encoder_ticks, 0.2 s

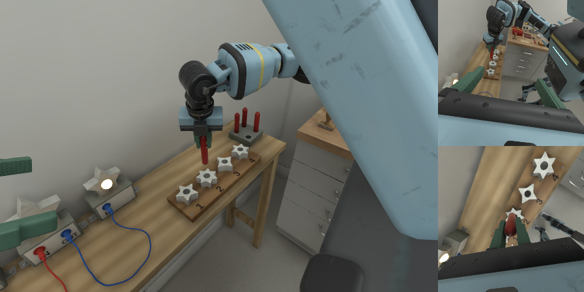R joints 134 24 -100 88 -84 91 117, 561 -133 165, 10 -14 -99, -81 -58 0, 20. L joints 99 46 -25 83 -50 101 -44, 494 250 370, -16 -90 -40, -99 17 1, 110. Torso joints 388. Base. Camera 218 255 566, 47 -63 -62, -81 -59 -1
3573,2324,907,3053,1088,3088,3377,20,3171,2567,1759,2995,1484,3202,1544,110,388,0,0,2048

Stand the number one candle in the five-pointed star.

3569,2276,907,3012,1103,3102,3492,14,3170,2567,1759,2995,1484,3202,1544,110,388,0,0,2048
